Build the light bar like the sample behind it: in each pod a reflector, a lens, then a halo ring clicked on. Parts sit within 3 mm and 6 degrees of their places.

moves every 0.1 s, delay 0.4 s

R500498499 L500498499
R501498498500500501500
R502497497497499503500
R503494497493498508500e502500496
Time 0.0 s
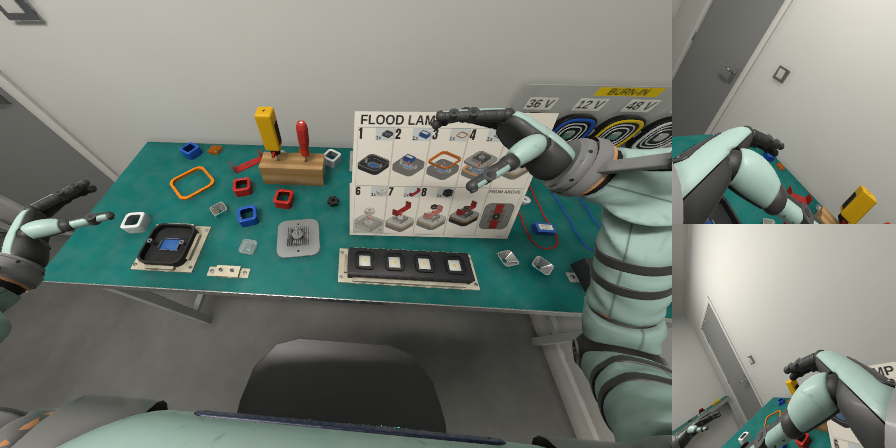C557 R535543306403516484480479596081t513490603i518589604m503590605e606601253 L400569309565515575576498435080t513510603i518411604m503411605e386584190

R506490496488497513500e505500492
R511486495483496518500e504501489
R515483495477494524500e504502485
R521480497472492529500e505502482
R528479500468491534500e506502480
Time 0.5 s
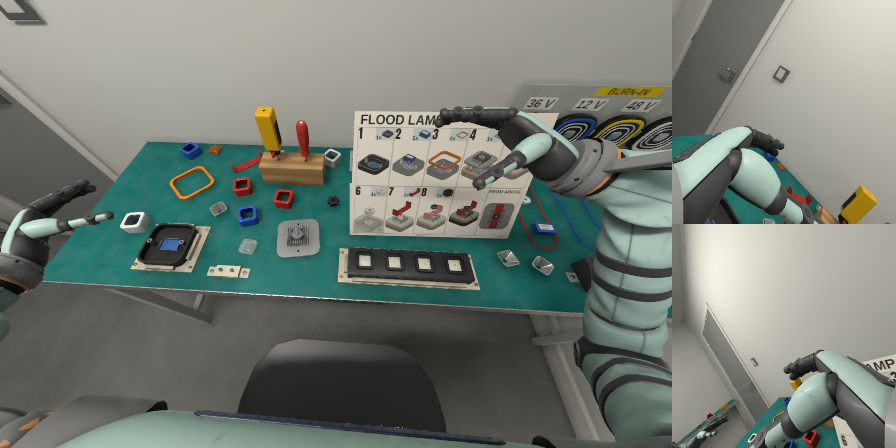C557 R536541305402506481480485597081t513490603i518589604m503590605e606601252 L400569308565515575576498435080t513510603i518411604m503411605e386584190

R536479504464490539500e506502478
R546480510460488543500e506501476
R555485515456485548500e506500474
R563494519454484553500e506499472
R569505524454483558500e506498470
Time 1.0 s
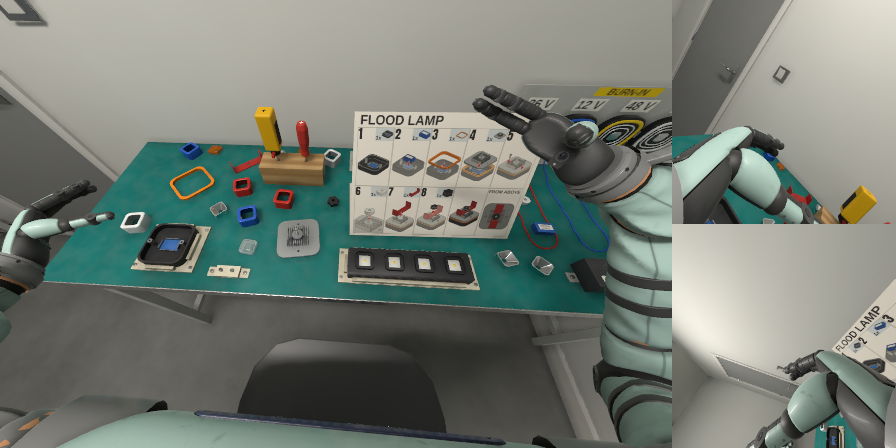C557 R548530304418445481465521591081t513490603i518589604m503590605e609602243 L400569309565515575576498435080t513510603i518411604m503411605e386584190

R572518526454482562500e505496470
R572533524455483566500e505494469
R569547520457484569500
R562557514460487571500
R552564505463490572500
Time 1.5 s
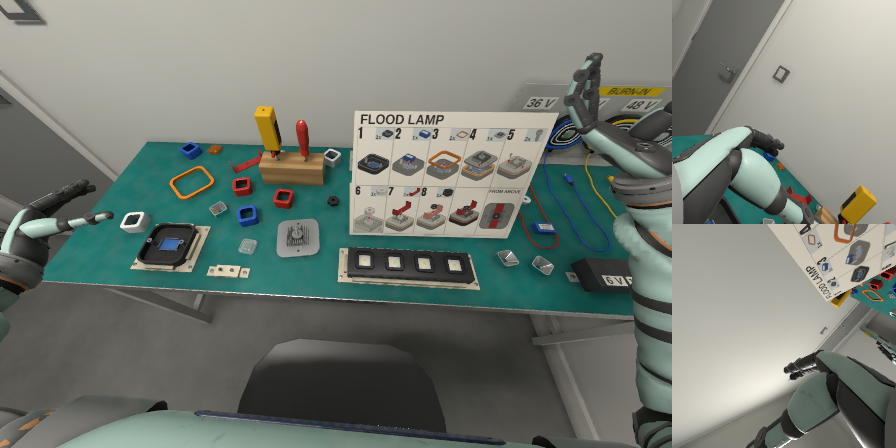C557 R584526317500408539415521548081t513490603i518589604m503590605e613601229 L400569309565515575576498435080t513510603i518411604m503411605e386584190

R541567496466494572500 L500499499
R531566489469498571500
R521561482472501568500
R512555477474504563500
R505547474476507558500
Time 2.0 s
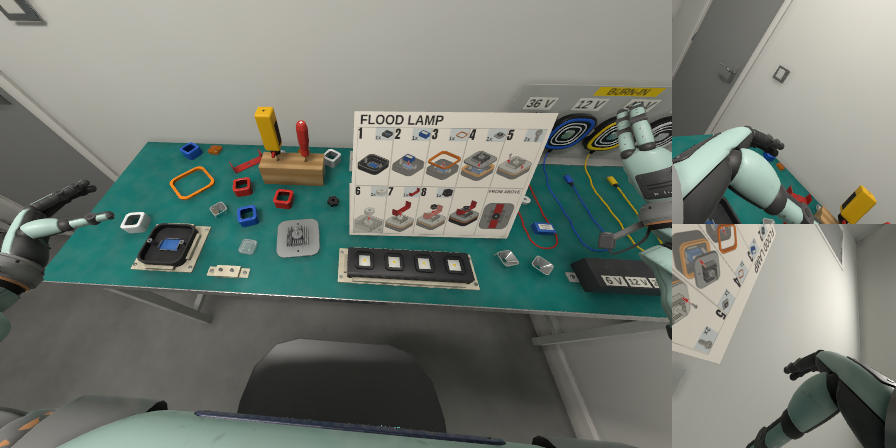C557 R620560327548508588435436541081t513490603i518589604m503590605e616596212 L400569309565515575576498435080t513510603i518411604m503411605e386584190

R500537474479509552500
R497529475481509546500e502488486
R496522476483509539500e502488488
R495516479485508532500e502490490
R495511484488506525500e502492493
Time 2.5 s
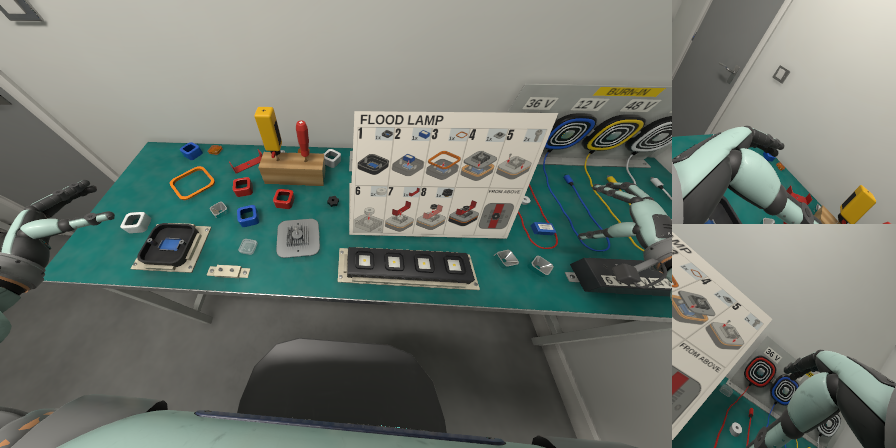C557 R626593315492578563528441576081t513490603i518589604m503590605e617589199 L400569309565515575576498435080t513510603i518411604m503411605e386584190

R497506489491505518500e502493495
R498503493495503511500
R498501496498501504500
hold
R500498500
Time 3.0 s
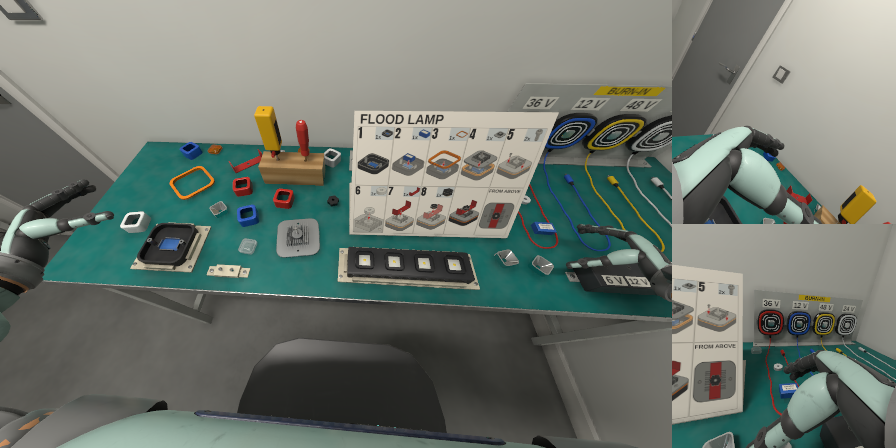C557 R623604303450574545561493579081t513490603i518589604m503590605e618583193 L400569308565515575576498435080t513510603i518411604m503411605e386584190

R500498500500500500500
hold
Lm500501500
Li498500500m500516499
Li496500500m500537488
Li496500500m501547468
Li497500500m502537463
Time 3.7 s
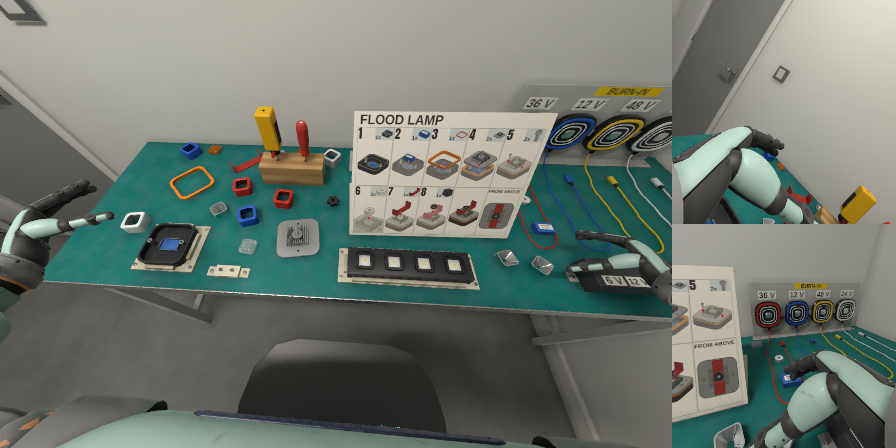C557 R622605302446572544563500577081t513490603i518589604m503590605e618582192 L400569309565515575576498435080t513510603i518411604m503411605e386584190

Lm501517472
hold
Lm500502494
Lm500500496
Rm500498500
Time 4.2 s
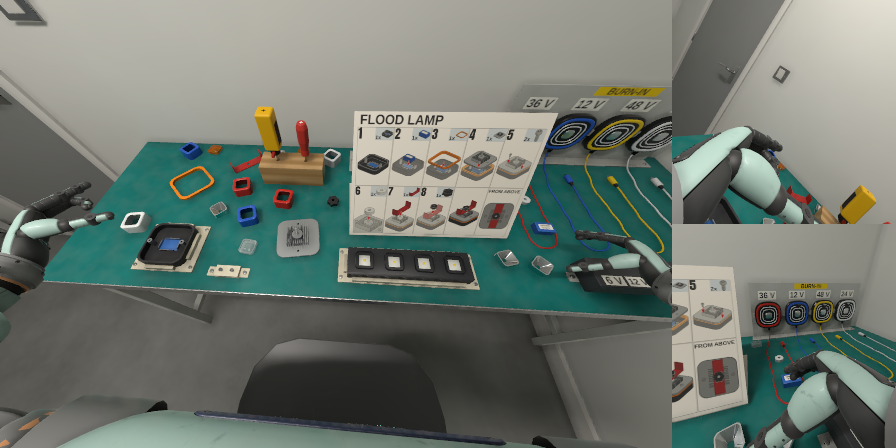C557 R622605302446572544563500577081t513490603i518589604m503590605e618582192 L400569309565515575576498435063t513510603i514411604m504459578e386584190

Ri498500500m500484499
Ri497500500m500463488
Ri496500500m501453468
Ri497500500m502463463
Ri498500500m501483472
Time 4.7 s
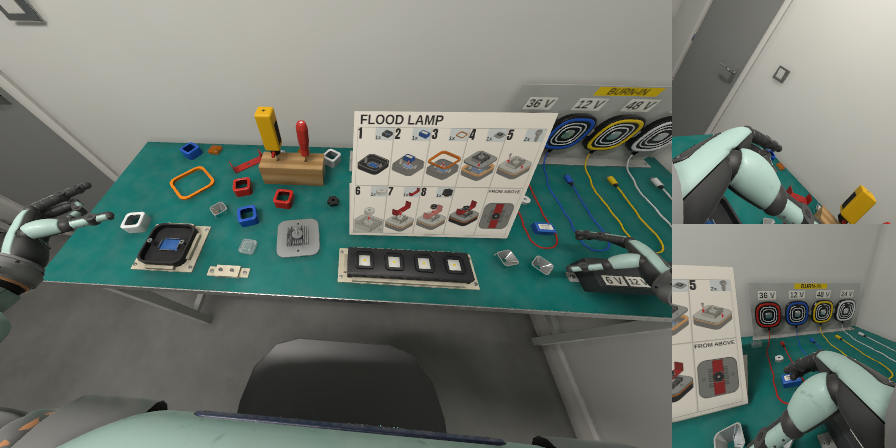C557 R622605302446572544563500577081t513490603i518589604m503589605e618582192 L400569309565515575576498435061t513511603i513411604m505463563e386584190

hold
Rm500498494
Rm500500496
B498495500
B492484500
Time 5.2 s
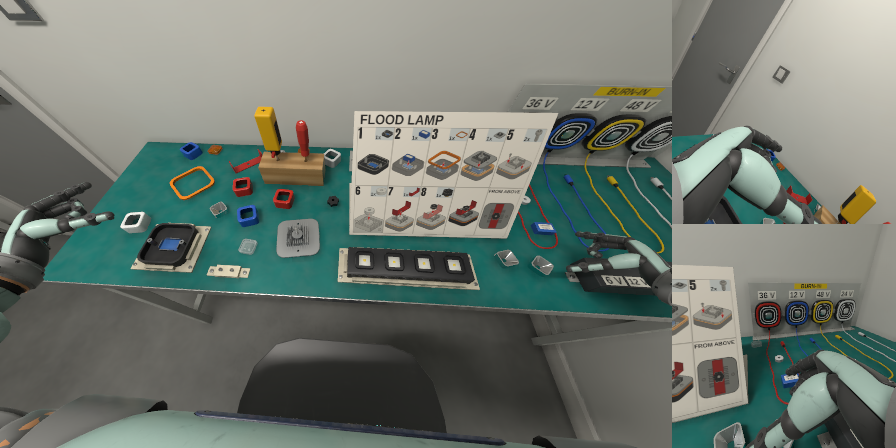C557 R622605302446572544563500577062t513490603i514589604m505538573e618582192 L400569309565515575576498435061t513511603i513411604m505463563e386584190

B486470500
B481460500
B479457499
B481461499
B486470500
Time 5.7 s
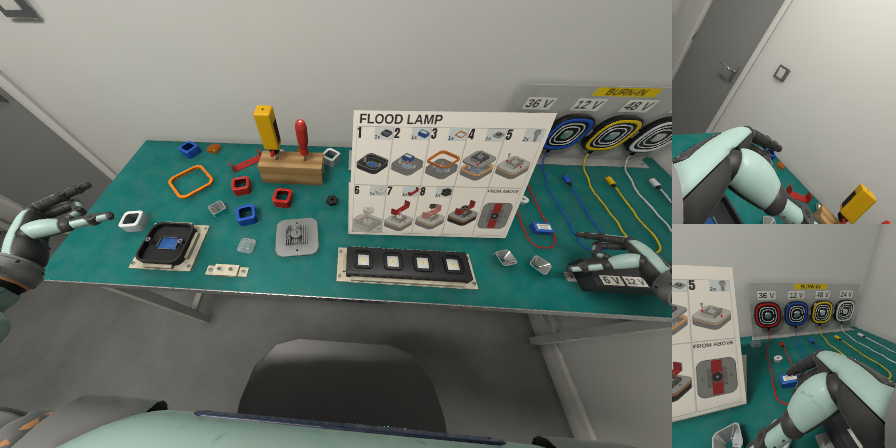C557 R623604301447572544563500577061t513489603i513589604m505537563e620582190 L401570308565515575576497435061t513511603i513411604m505463563e388584189

B492485500
hold
hold
hold
hold
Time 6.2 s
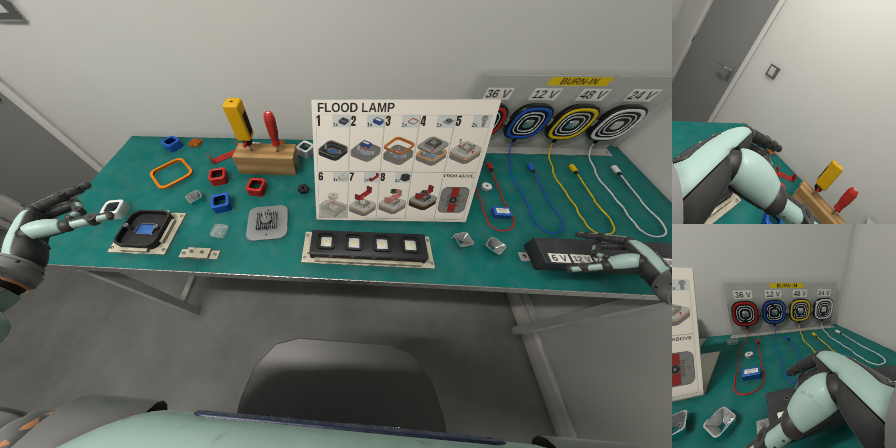C556 R621605302446571544563500577061t513489603i513589604m505537563e616582193 L400568309564515575576499435061t513511603i513411604m505463563e383584192

hold
hold
hold
hold
hold
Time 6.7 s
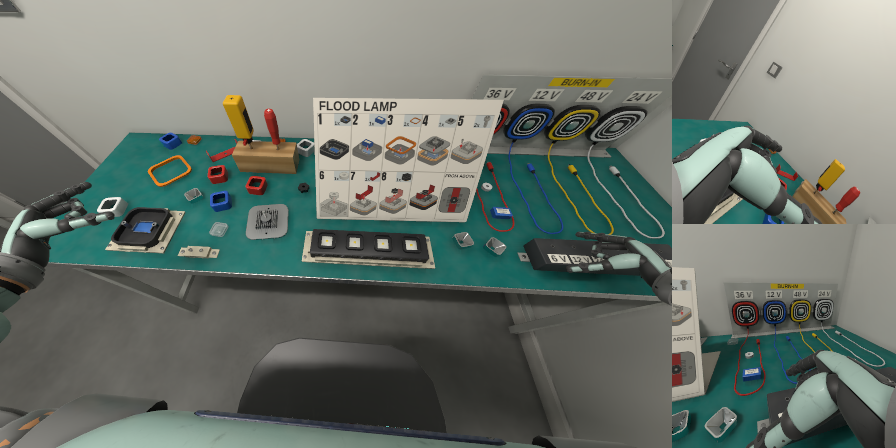C557 R622604301446572544563500577061t513489603i513589604m505537563e619582191 L400569308565515575576498435061t513511603i513411604m505463563e387584190

R495500504500496500500t500501500i500499500 L496507509497501503500t500499500i500501500
R490502508500491500500t500506501i500494501 L492516519495502506500t500494501i500506501
R486503512500487499500t500512501i500489501 L488525528493502508500t500488501i500511501
R483505515500485499500t500515501i500485501 L485530533491502509500t500485501i500515501
R481505516500484499500t500509501i500493501 L485532535490503510500t500491501i500507501
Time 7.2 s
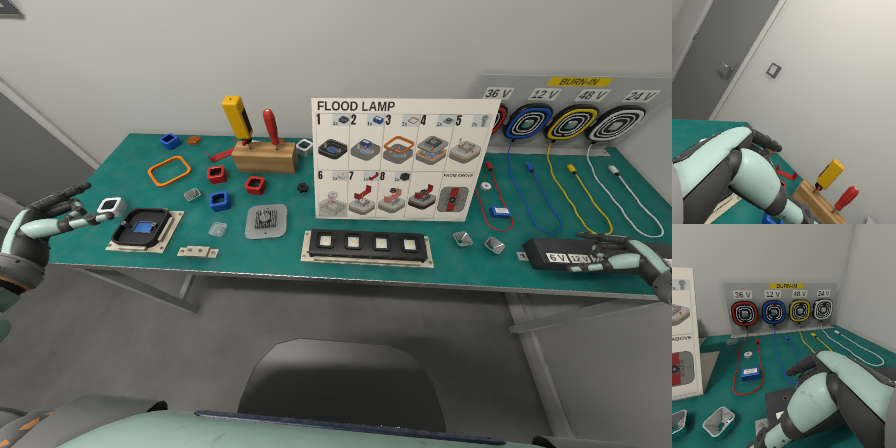C557 R622605302446572544563500577061t513489603i513589604m505537563e618582192 L400569309565515575576498435061t513511603i513411604m505463563e386584190

R480504516500483499500t500513500i500487500m501500498 L485531535490503510500t500487500i500513500m501500498
R480505515499483499500t500502500i500498500m501500500 L485531535490502510500t500498500i500502500m501500500
R481505515499484499500t500510500i500491500m500500499 L485531535489502511500t500490500i500509500m500500499
R482504515500484499500t500499500i500502500m500500501 L485531535489503511500t500501500i500498500m500500501
R481504515500483499500 L485532535490503510500
